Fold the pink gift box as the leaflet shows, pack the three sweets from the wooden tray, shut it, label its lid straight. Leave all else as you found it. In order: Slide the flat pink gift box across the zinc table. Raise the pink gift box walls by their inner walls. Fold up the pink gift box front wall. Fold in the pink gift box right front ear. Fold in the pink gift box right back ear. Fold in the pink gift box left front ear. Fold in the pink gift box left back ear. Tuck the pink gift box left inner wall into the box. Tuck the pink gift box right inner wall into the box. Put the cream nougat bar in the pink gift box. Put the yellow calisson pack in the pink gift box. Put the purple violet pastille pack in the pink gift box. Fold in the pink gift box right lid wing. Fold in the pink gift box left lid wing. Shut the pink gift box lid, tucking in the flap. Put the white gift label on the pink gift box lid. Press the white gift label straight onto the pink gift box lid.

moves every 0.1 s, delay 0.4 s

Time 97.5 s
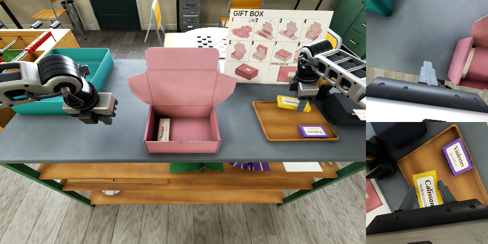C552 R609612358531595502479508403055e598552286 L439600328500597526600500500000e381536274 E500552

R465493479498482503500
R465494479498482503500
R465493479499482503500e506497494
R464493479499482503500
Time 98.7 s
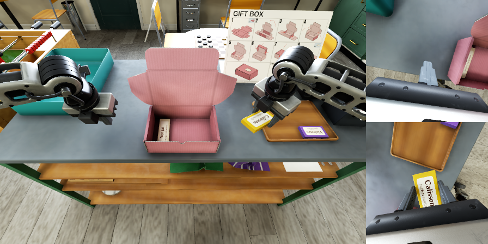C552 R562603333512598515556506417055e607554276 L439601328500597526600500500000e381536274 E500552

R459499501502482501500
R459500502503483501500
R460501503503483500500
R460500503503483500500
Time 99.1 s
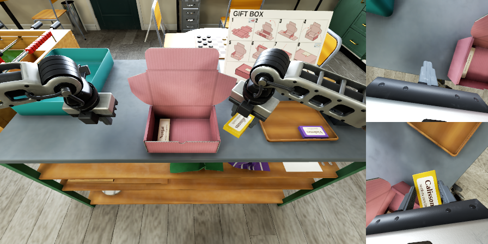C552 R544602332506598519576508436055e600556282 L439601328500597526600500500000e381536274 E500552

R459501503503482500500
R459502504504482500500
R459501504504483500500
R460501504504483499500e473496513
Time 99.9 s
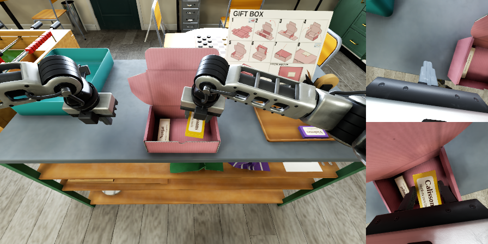C552 R507603334494596528598511486055e578559295 L439601328500597526600500500000e381536274 E500552

hold
hold
hold
R500519500
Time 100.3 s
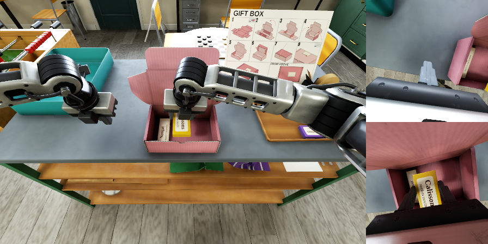C552 R497603335490595531600510501055e571557298 L439600328500597526600500500000e381536274 E500552

R500538500
R500543500
R500537500
R499525499
R497512499
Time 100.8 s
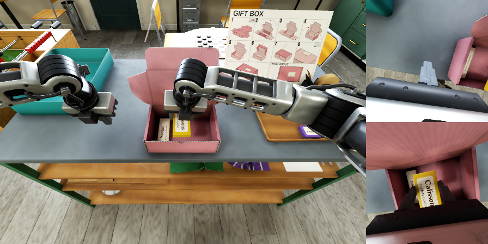C552 R497606335490595531600510501055e571559298 L439600329500597526600500500000e381536274 E500552

R494505500
R492502500
R495501500
R498501500500500500510
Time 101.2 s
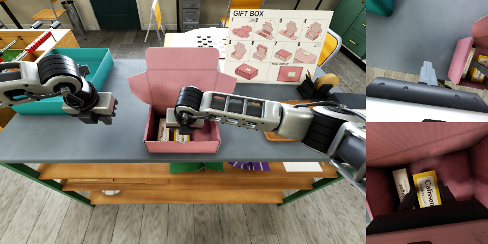C552 R497622335490595530600510501055e570565294 L439600328500597526600500500000e381536274 E500552

R500501500500500500509
hold
hold
hold
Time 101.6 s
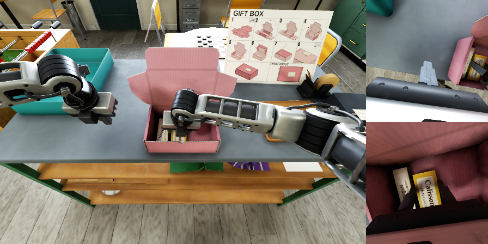C552 R494624335490595531600510501055e567566294 L439600328500597526600500500000e381536274 E500552

hold
R500480498
R500459497
R502451498
R508456497500500500504
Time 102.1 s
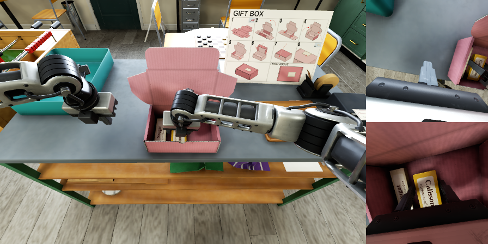C552 R494624335490595531600510501064e567566295 L439600328500597526600500500000e381536274 E500552

R525473497
R543491497500501499505
R551500497
R551501497500500499504
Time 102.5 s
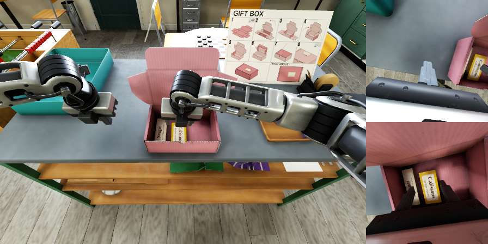C552 R495607334490595531599510501065e569561297 L439600328500597526600500500000e381536274 E500552

R550500497500500498500
R551501498499500498504
R551502499e537487475
R551502500500500499504
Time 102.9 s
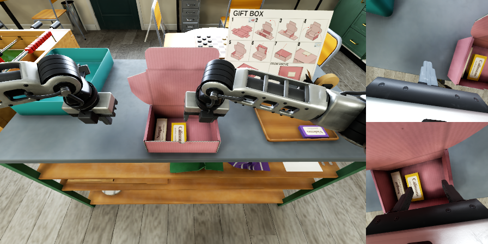C552 R513602333491595531600509501077e583557293 L439600328500597526600500500000e380536274 E500552

R551503501
R550504502500501498504
R550504503
R550504502500500499505
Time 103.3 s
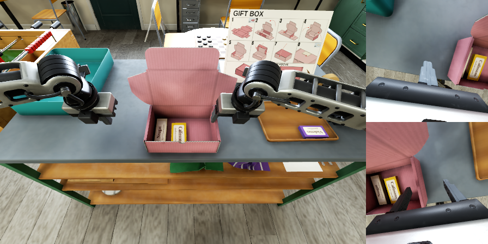C552 R536603332493595531600507501085e601553283 L439600328500597526600500500000e381536274 E500552

R551505502500500499500
R551506502499500498504
R550506502
R550506501500501499504
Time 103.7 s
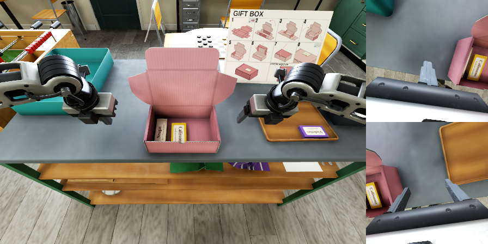C552 R559605332495595531600505500094e614548269 L439600328500597526600500500000e381536274 E500552

R551505501
R551505502500500499504
R550507502500500498500
R549509501
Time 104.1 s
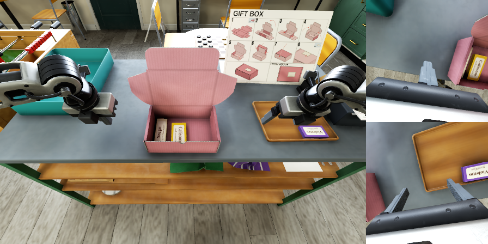C552 R581607333497595530600503500102e621543258 L439600328500597526600500500000e381536274 E500552

R548515501
R543519501500500498500
R525513500
R507504500
